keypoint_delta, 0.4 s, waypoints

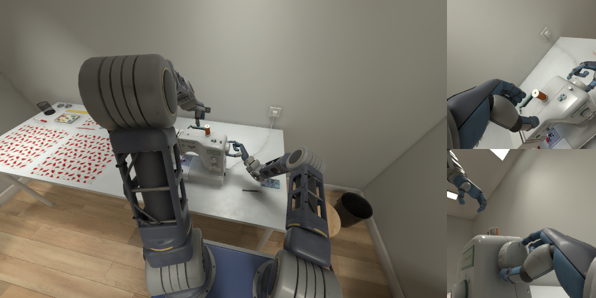R 28 648 630, -98 0 21, 16 -66 73, 37, tips 15 4 105, 14 69 106, 5 38 52, -9 36 47. L -104 450 609, 0 100 0, -20 0 -98, 42, tips 13 -12 105, 17 -66 106, 3 -67 105, -11 -67 102. Camera 881, 0 72 69, 100 0 0

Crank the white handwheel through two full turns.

R499501500504517512498484486t500496500i500504500m500500500r500500501 L501500500498500496500500505t500500500i500500500m500499500r500501500
